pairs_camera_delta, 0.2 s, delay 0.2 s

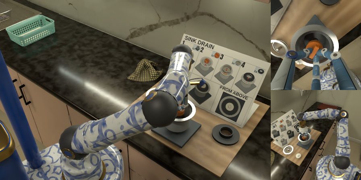R 172 67 1176, 3 77 64, -43 59 -69, 7, tips 0 -18 147, 8 4 144, -6 5 146. Base. Camera 954, -3 -77 -64

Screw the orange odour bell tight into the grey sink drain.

position x=+0 y=+33 z=+27 rotation rx=+0.1 ry=+0.0 rz=-0.1 grip=-7 thumb thumb_x=+0 thumb_y=+15 thumb_z=-6 index index_x=-2 index_y=-9 index_z=-4 middle middle_x=+7 middle_y=-14 middle_z=-7 | base forward=+0 left=+0 turn_left=+0.0
